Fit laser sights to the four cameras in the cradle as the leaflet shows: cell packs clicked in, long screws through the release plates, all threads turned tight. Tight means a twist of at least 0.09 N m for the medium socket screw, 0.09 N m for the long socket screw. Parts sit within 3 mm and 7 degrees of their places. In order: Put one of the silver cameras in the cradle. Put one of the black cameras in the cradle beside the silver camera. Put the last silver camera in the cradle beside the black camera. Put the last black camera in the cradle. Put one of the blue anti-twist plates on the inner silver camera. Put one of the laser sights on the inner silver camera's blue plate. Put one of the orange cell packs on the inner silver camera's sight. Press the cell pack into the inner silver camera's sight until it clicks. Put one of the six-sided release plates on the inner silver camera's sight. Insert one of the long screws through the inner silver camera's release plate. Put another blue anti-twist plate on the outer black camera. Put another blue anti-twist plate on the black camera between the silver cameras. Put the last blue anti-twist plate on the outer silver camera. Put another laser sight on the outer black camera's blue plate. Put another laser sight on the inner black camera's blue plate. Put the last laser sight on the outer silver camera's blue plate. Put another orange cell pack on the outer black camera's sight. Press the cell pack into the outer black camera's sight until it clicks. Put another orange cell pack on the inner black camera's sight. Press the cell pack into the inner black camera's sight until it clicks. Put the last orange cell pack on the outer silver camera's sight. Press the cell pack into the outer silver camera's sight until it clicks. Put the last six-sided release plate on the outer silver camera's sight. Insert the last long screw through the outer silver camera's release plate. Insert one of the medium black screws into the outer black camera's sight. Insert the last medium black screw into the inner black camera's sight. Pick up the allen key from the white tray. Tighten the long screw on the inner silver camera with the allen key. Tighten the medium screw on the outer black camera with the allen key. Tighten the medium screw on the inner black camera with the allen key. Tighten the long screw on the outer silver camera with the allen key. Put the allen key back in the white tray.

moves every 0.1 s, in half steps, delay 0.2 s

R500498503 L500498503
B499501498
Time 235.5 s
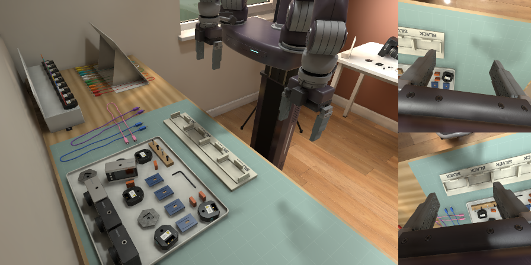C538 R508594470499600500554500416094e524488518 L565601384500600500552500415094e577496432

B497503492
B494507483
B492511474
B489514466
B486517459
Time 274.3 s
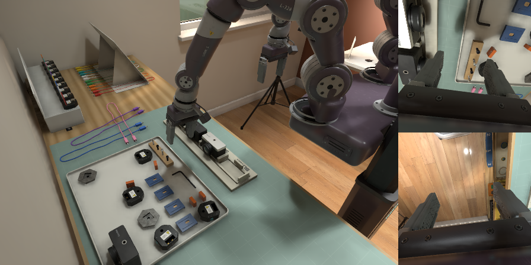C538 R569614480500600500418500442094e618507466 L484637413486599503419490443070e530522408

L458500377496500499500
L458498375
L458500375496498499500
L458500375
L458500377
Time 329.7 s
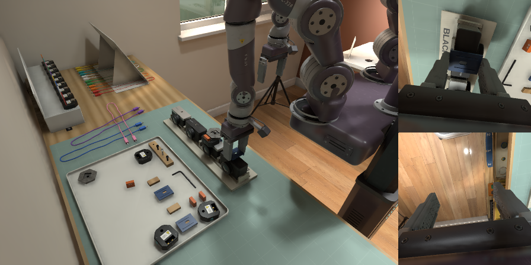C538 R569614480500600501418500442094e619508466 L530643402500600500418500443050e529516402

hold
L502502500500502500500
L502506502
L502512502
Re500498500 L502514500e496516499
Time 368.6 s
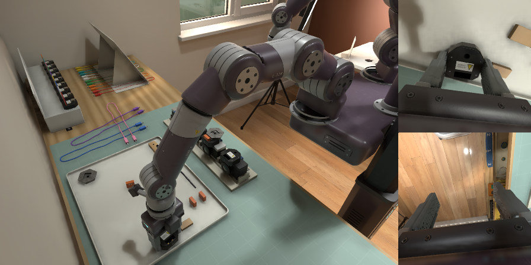C538 R569613480500600501418500442094e619508466 L478663342501600500571500571055e517551363

L502498500500500500490
L502498500500500500490
L502494500
L502476502
L501454504500502502500
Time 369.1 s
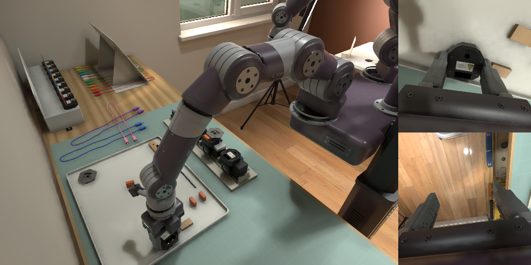C538 R569614480500600501418500442094e619508466 L478663342501600500571499571055e517551363

L504444519500508500500
L503444537500514500500
L500458559500522500500
L502474579502530498500
L503480599502540498500
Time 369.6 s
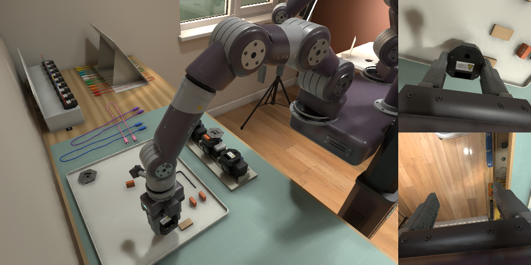C538 R570613480500600501418500442094e619508466 L478650347499600499576501565055e519541367

L503480613500544500500
Re498502500 L502478621500546500500e491468569
L502478619502546498500
L502480619502548498500
L502480621502548500500
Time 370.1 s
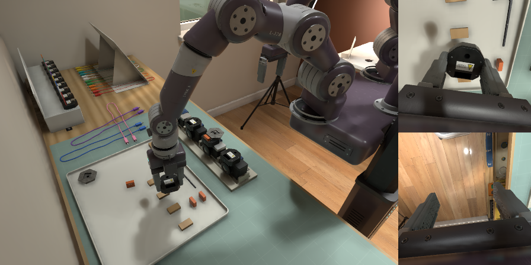C538 R569613480500600501418500442094e619508466 L479645376500600499595500531055e518531383

L502478619502546500500
L504478620502546498500
L502478619504546499500
L502478619504546501500
L502478619502546500500
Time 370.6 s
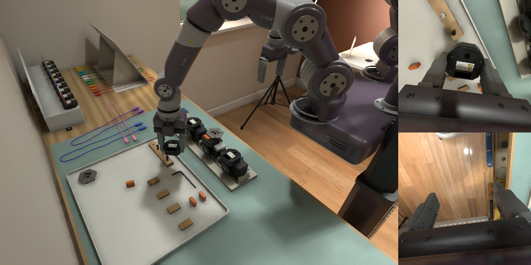C538 R569614480500600501418500442094e619508466 L479639410500600499599500486055e519526404

L502478621502548500500
L502480621502548500500
L502480617502546500500
L503478615502544500500
L502482607502542500500
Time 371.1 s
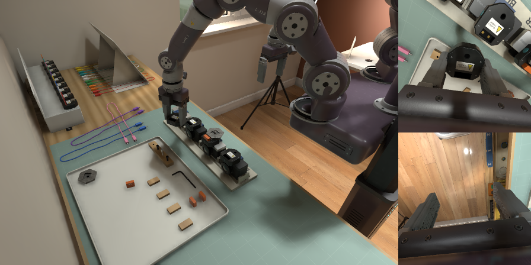C538 R569614480500600501418500442094e619508466 L479634442500600499583500444055e523526422

L502490591502536500500
L502500573502528500500
L503522551502520500500
L502542533502514500500
L502544516
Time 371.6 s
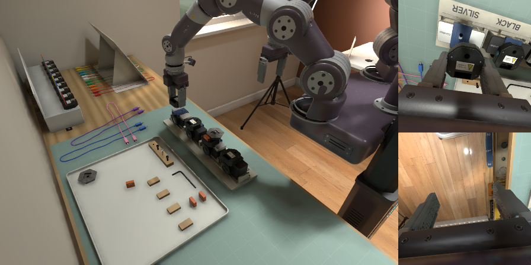C538 R569614480500600501418500442094e619508466 L480632467500600500560500420055e525531436

L501534504
L502518498
hold
hold
L504496501
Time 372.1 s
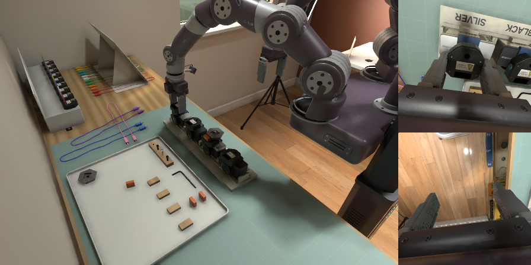C538 R569614480500600501418500442094e619508466 L480642470500600501557500418055e523539440

hold
hold
L500500498498500500500
L499504496
L500508498
